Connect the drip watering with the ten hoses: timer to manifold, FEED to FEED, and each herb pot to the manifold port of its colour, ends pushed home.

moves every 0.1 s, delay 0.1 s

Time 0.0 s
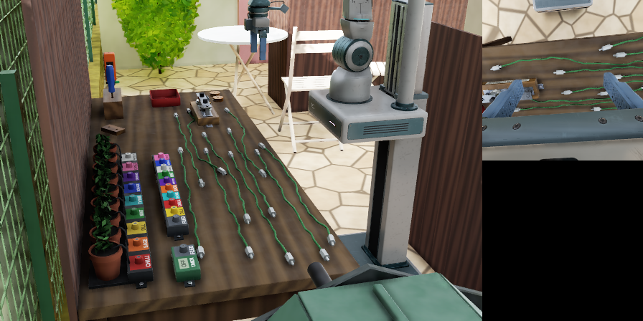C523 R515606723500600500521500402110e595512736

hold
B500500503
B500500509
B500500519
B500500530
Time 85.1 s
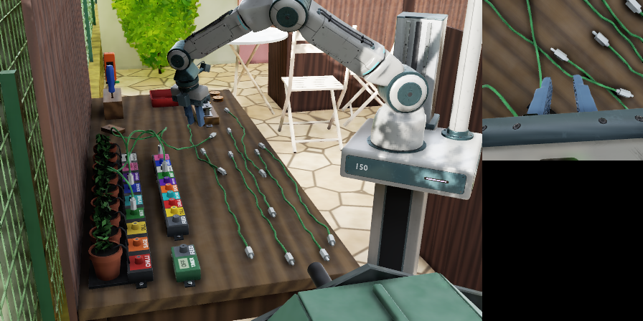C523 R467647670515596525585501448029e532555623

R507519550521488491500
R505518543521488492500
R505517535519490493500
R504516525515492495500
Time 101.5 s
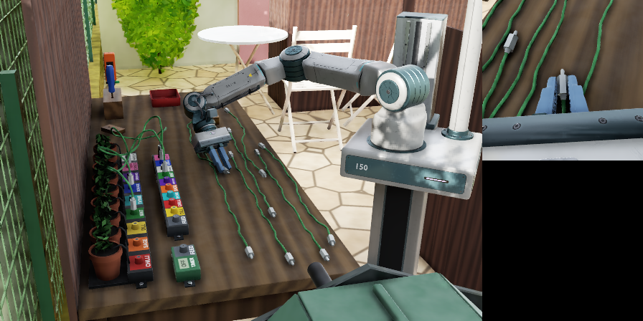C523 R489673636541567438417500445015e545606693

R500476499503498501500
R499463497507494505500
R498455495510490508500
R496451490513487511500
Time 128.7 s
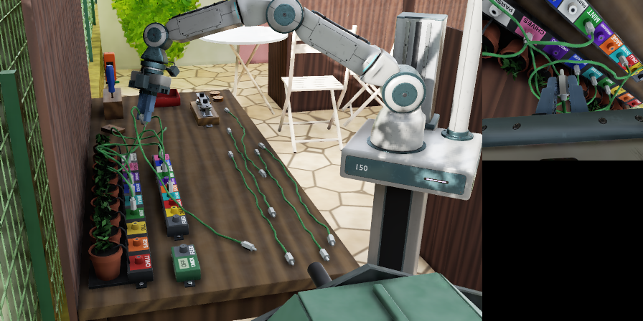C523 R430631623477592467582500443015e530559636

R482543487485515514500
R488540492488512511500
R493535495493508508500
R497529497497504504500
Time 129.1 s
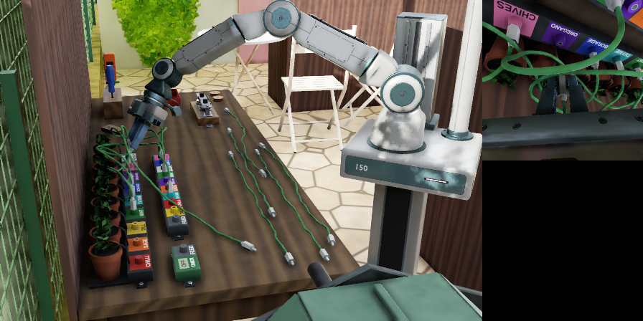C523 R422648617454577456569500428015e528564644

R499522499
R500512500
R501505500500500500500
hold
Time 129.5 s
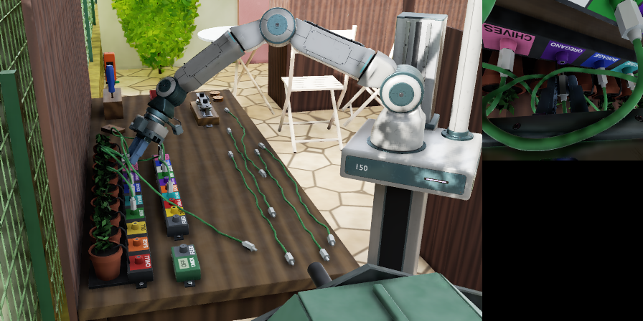C523 R421657616450574456567500425015e527570647

hold
hold
hold
hold
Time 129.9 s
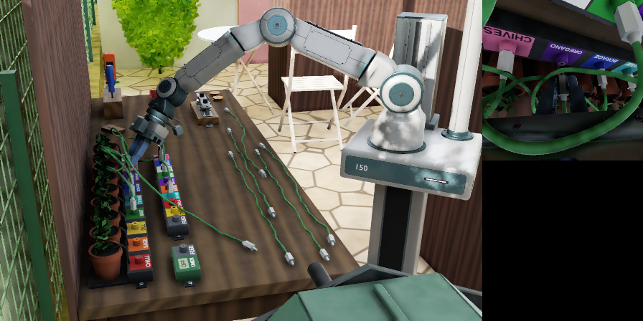C523 R421657616450574456566500425015e527570647

hold
hold
hold
hold
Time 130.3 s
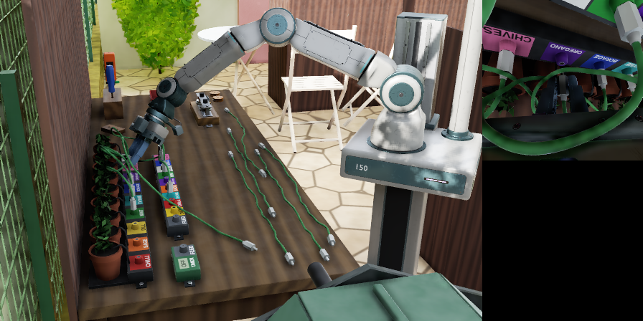C523 R421657616450574456567500425015e527570647

hold
hold
hold
hold
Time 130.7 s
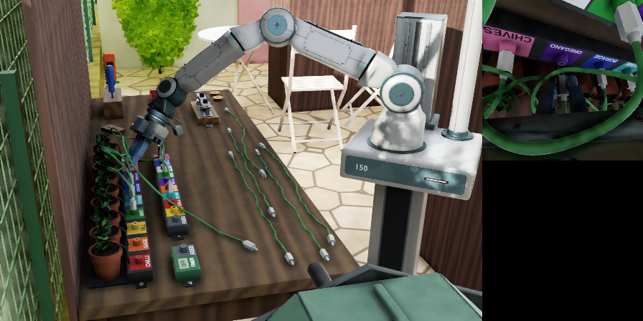C523 R421657616450574456567500425015e527570647

hold
hold
hold
hold
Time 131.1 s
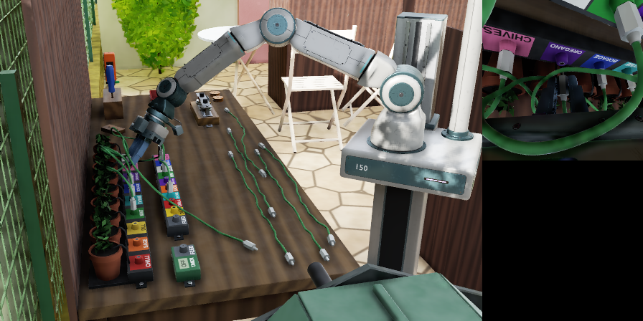C523 R421657616450574456567500425015e527570647

hold
hold
hold
hold
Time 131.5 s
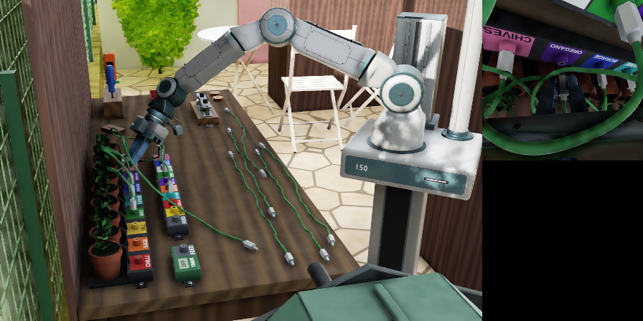C523 R421657616450574456567500425015e527570647

hold
hold
hold
hold
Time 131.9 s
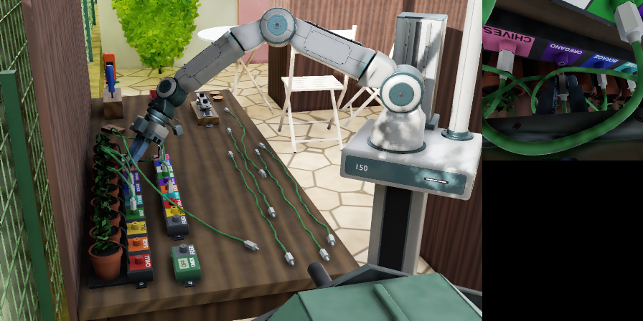C523 R421657616450574456567500425015e527570647

hold
hold
hold
hold
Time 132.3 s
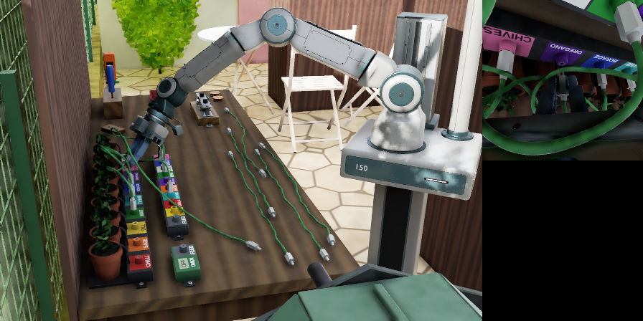C523 R421657616450574456567500425015e527570647

hold
hold
hold
hold
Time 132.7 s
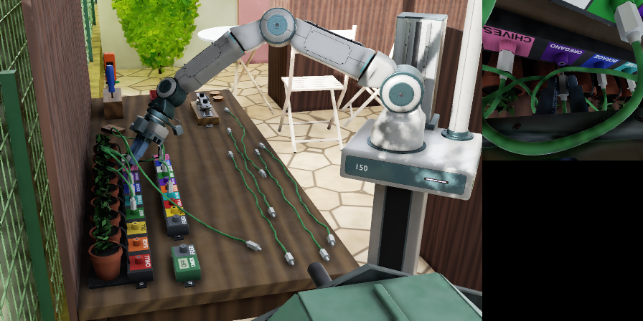C523 R421657616450574456567500425015e527570647

hold
hold
hold
hold
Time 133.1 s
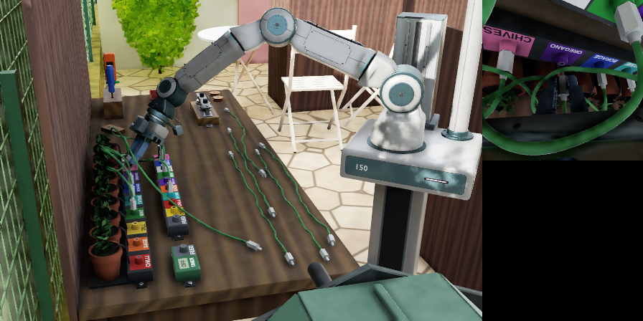C523 R421657616450574456567500425015e527570647

hold
hold
hold
hold
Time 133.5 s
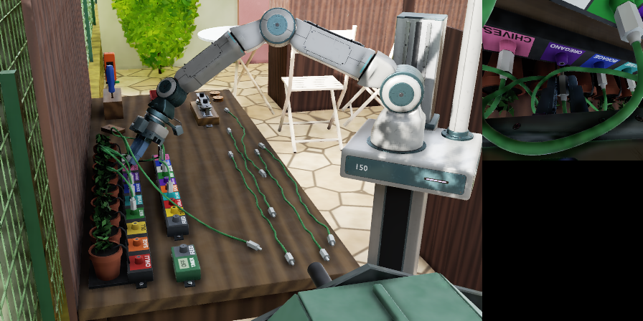C523 R421657616450574456567500425015e527570647

hold
hold
hold
hold
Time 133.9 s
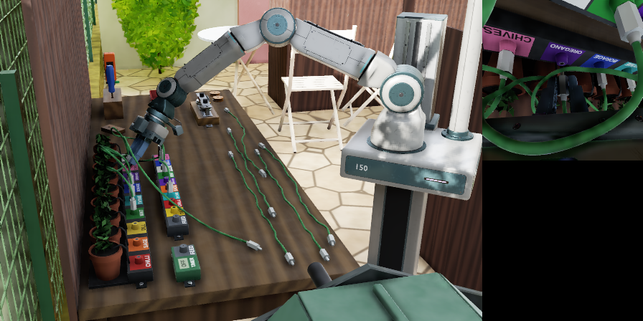C523 R421657616450574456567500425015e527570647

hold
R500501500
R500502499500500501500
R500504499
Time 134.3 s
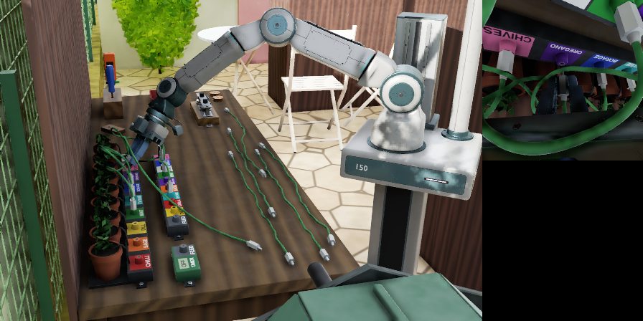C523 R421657616450574456567500425015e527570647

R500506499
R500506499
R500506500
R500505500
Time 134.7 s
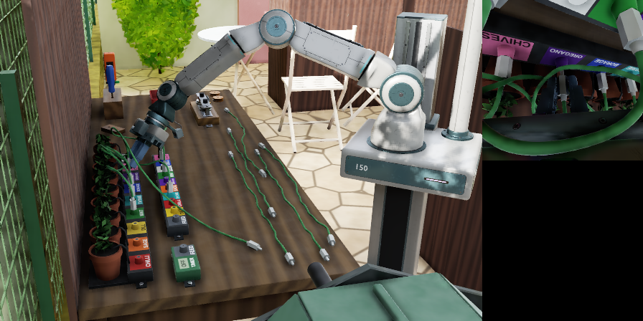C523 R421660616449574456566501425015e526571648

R500505500
R500507500
R500510500
R500511500
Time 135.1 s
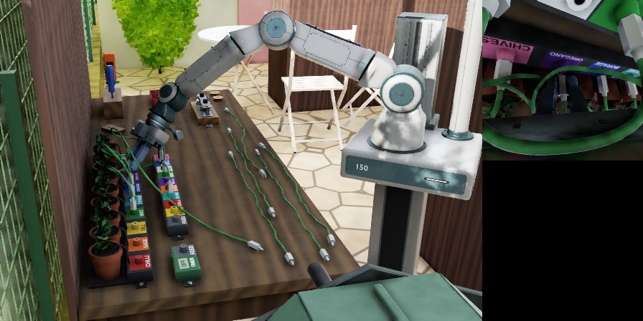C523 R421661616449573455567501425015e526572649

R500511500
R500513500
R500515500
R500517500
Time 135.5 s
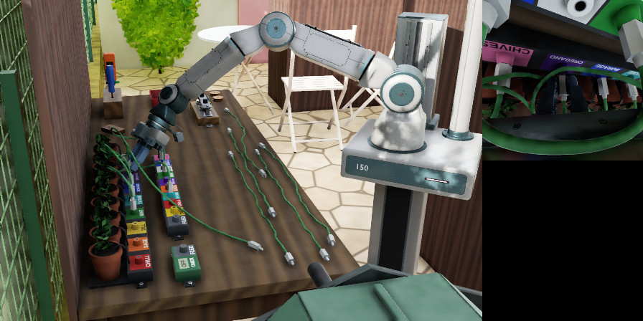C523 R421662616448573455567501425015e526573649

R500519500
R499521500
R499523500
R499523500
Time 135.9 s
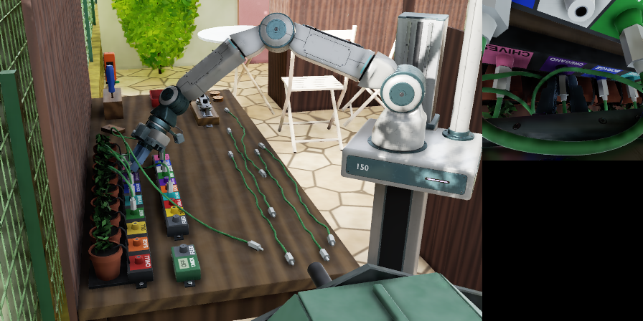C523 R421663616448572454567501425015e526574650

R500525500
R500527499
R498503500501500498500
hold
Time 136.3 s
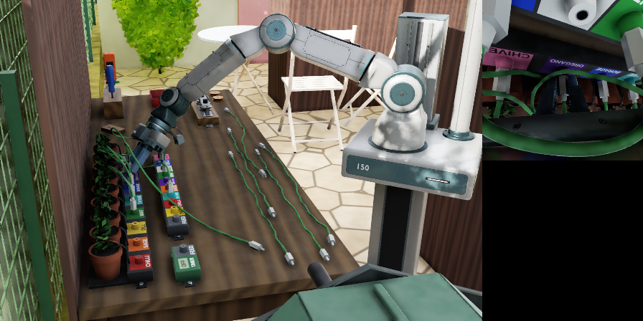C523 R421663616447571454567502425015e525575651

hold
hold
hold
hold
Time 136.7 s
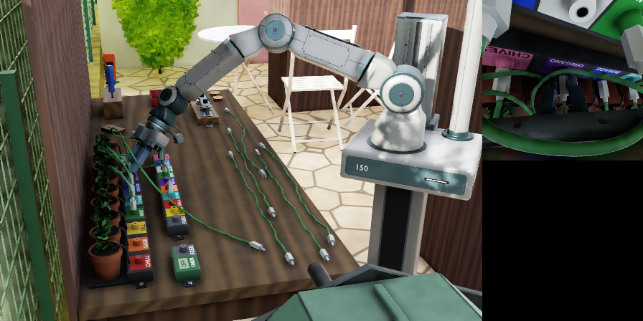C523 R421663616449573454567501426015e525574650

R500501500501500500500
R500500500
hold
hold
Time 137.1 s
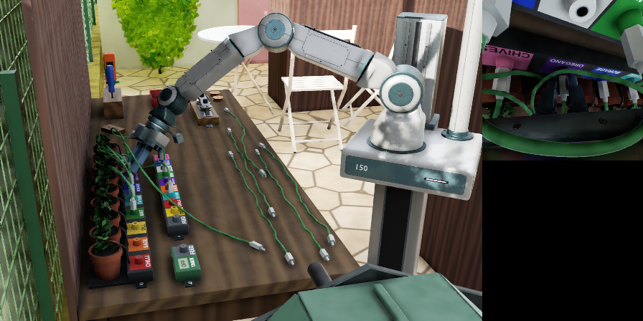C523 R421663616449573455567501426015e526574649

R500499500500500500514
hold
hold
hold
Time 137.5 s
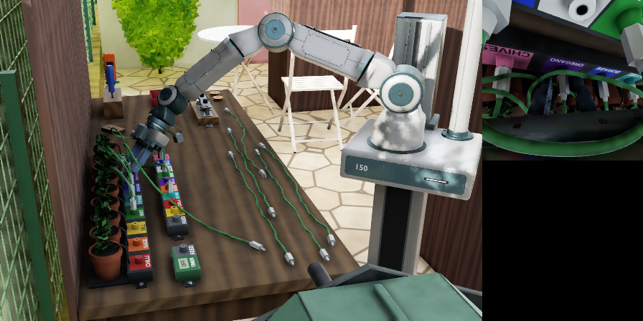C523 R421663616449573455567501426029e526573649

R503496504
R509487509
R516476515501500500500
R522468520501501499500
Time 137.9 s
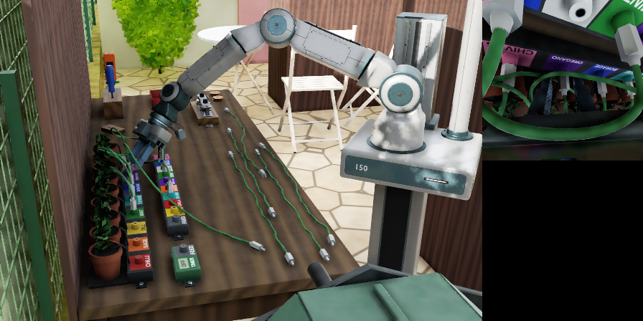C523 R424659618449573455567501426029e527571651

R525464524503504497500
R527464527506508493500
R530466520508512489500
R534470509509516485500
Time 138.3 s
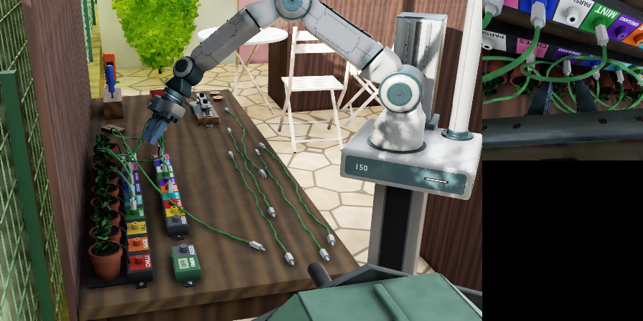C523 R435644629450579464560501420029e537554651

R536479493510517483500
R536490475510518483500
R534500463509518483500
R532505458507518482500
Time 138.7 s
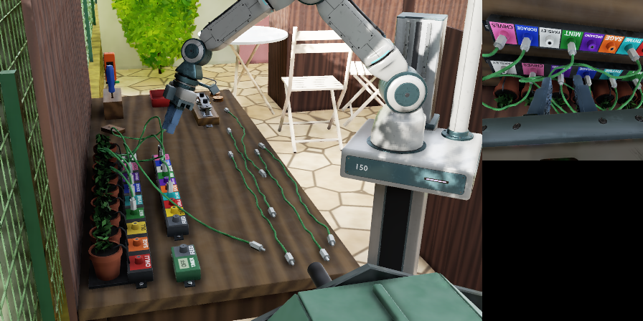C523 R450637623464592486538501408029e546538628

R530508457506518481500
R529510455505518481500
R528510454504518481500
R528510454502518481500
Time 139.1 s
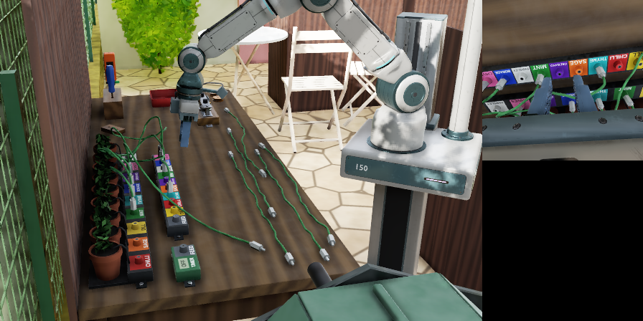C523 R462640604488599499513500401029e547539607

R527511454501517481500
R527511453499517481500
R527512452498518481500
R527512452496518481500
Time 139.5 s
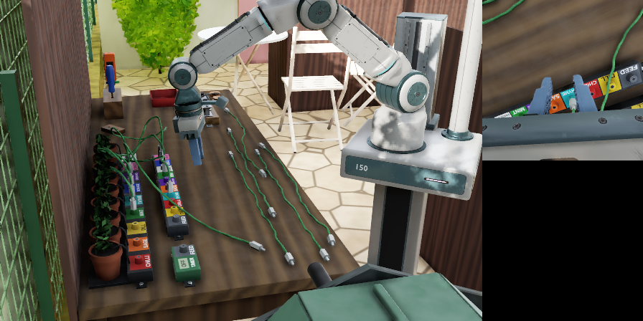C523 R474644584516599498486501401029e544547595

R527513452495518482500
R526513452494517482500
R526513452493517483500
R525515452492518483500
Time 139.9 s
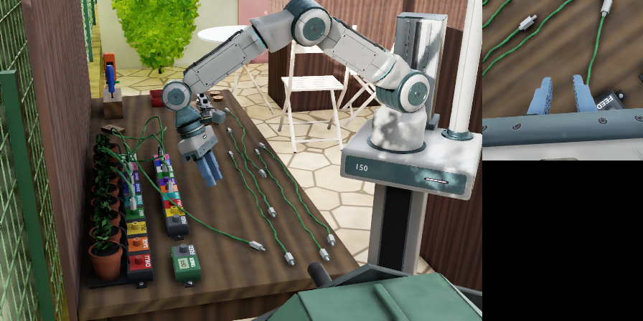C523 R485650563539590484461500408029e539556589

R523515456491518484500
R520515462489517485500
R516515470490515487500
R513515478493511491500
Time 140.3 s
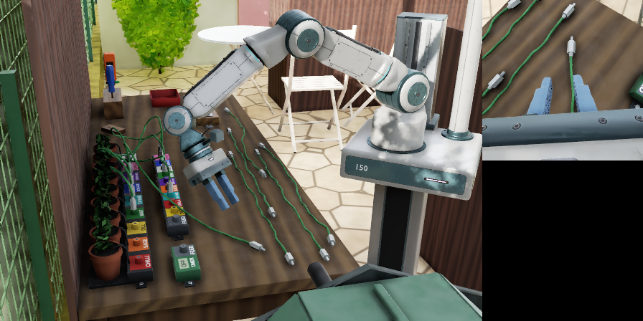C523 R494657545552576461439500421029e535563588

R508511486496506495500
R504505495
R500501500499501500500
hold
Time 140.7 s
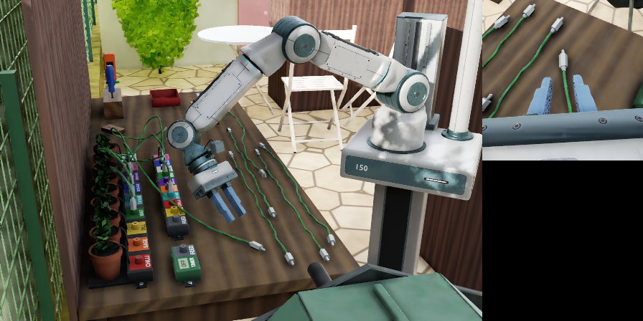C523 R497660540553570453433501426029e533567588

R500500500
R505503495
R513507488500500501500
R520511482
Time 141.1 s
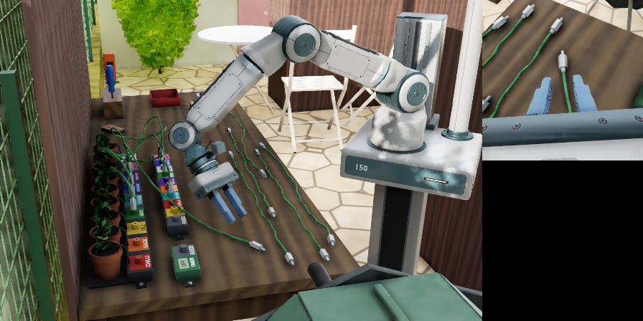C523 R498661539553570452433500426029e533566588

R523515480500501501500
R520518483501501501500
R515519486
R509517491
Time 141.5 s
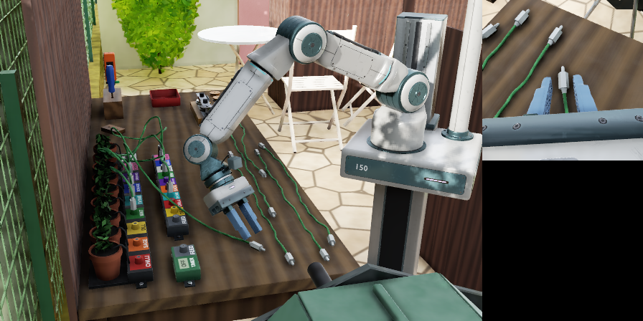C523 R507668531551571452432499426029e536566584

R505514495
R502509498
hold
hold
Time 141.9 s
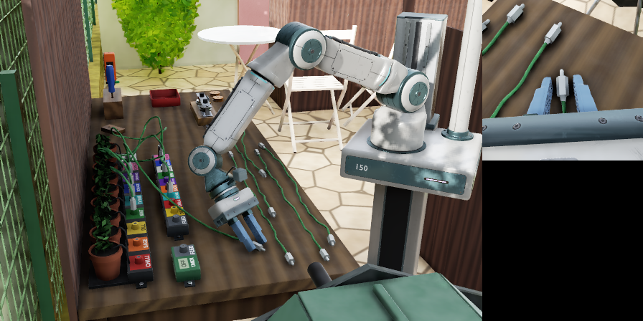C523 R509673529551571452432499426029e535569581

R500500501500500501471
hold
hold
hold
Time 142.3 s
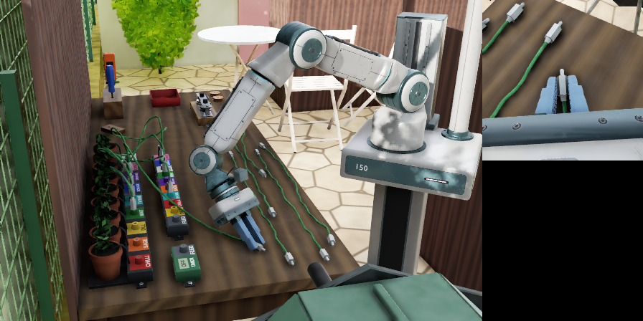C523 R509673529551572452432499426015e535568581

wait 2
R499488501501500500500
R499475503502499501500
R496463510506495507500
R493457518509490512500
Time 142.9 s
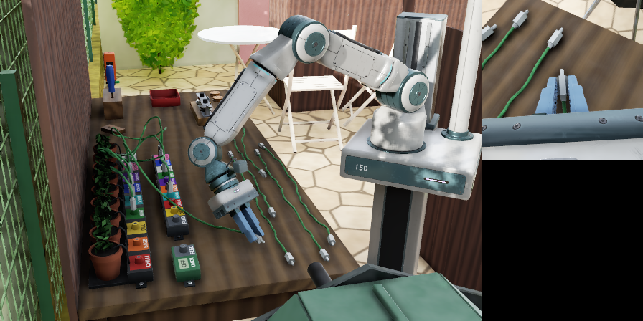C523 R508667530550574455433499426015e537565582

R488456528512488515500
R483461538513487518500
R478469547512486519500
R475478553511486520500
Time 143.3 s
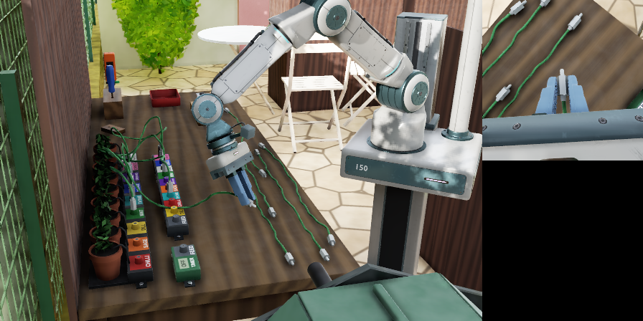C523 R502649543536590476448499415015e549549582

R473485556510486521500
R472490556509486521500
R471494556508486522500
R469497557507486522500
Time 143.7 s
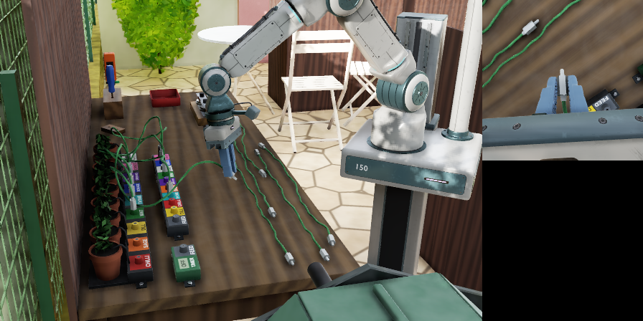C523 R491643567510599495466498406015e557538587

R469498556506486522500
R468498554505486523500
R466499552504487523500
R464499549502487523500
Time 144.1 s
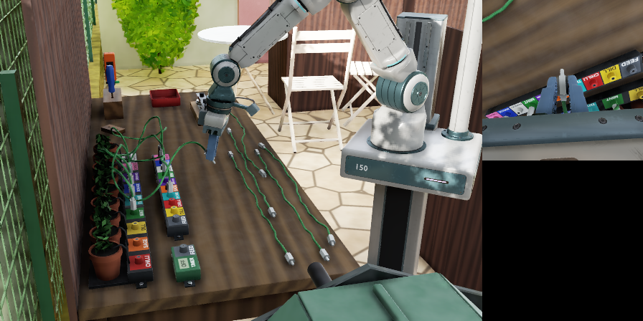C523 R478642591478597502487499401015e561532594

R462500542501488522500
R460500534500488520500
R457506520499488520500
R454513505497487521500
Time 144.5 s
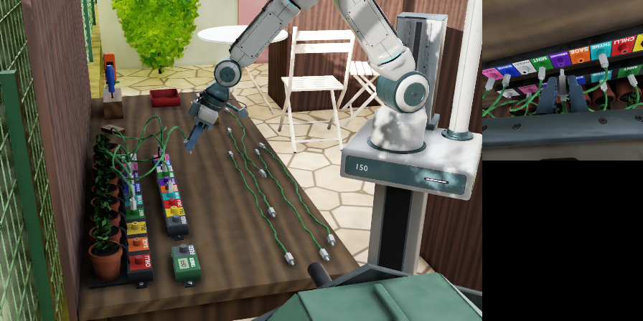C523 R462642608449586497506500400015e557531609

R462522496497489519500
R477527495497492515500
R490527495497495509500e476527535
R497524496e483521522
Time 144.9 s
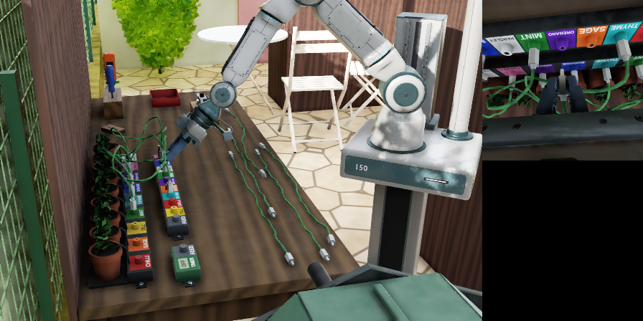C523 R448652608431571487520501402015e544540629

R499516498499499501500e490512508
hold
hold
hold
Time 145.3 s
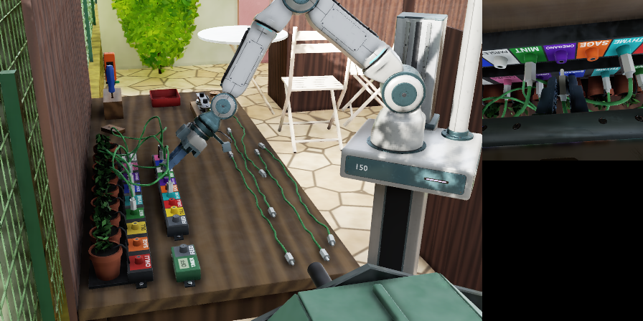C523 R448657607430570485522500402015e539546634

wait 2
R500501500
R500503500500501500500
R501505500
R501505500
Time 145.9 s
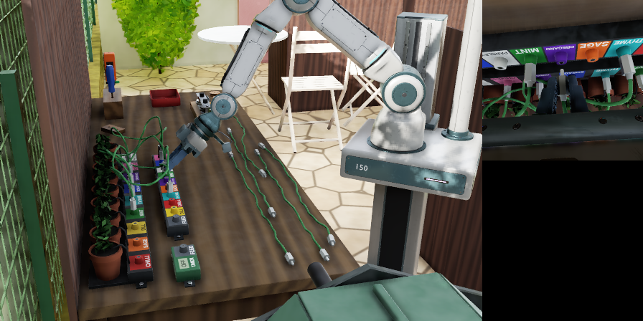C523 R448657607430570485521500402015e539546634

R500505501
R500506501
R500506500
R500506500
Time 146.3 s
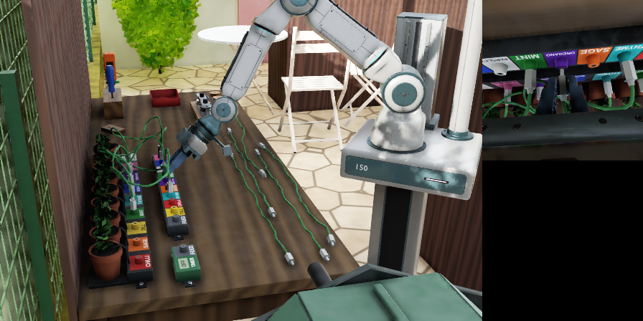C523 R448660607430570485521500402015e537548634

R500506500
R500508500500500500500
R500510500
R500512500
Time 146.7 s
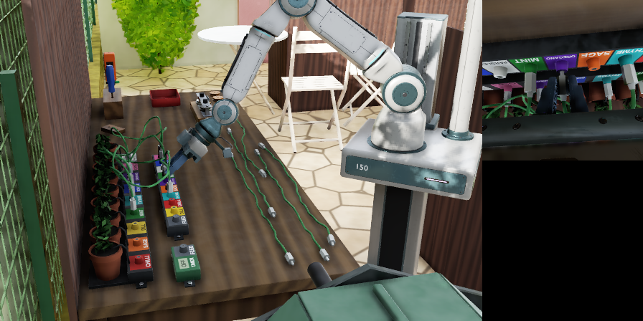C523 R448661607429569485521500402015e536549635

R500512500
R500515500
R500517500
R500519500
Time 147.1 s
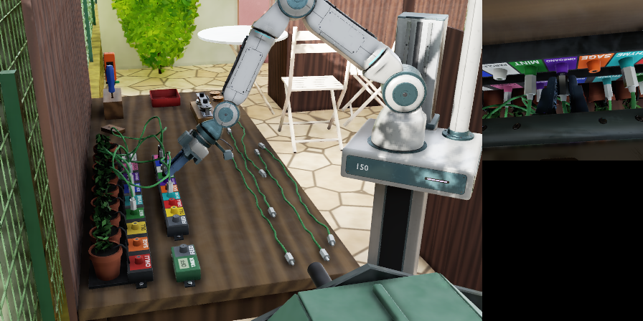C523 R448662607428567485521501402015e536550635

R500521500
R500523500
R500524500
R500524500
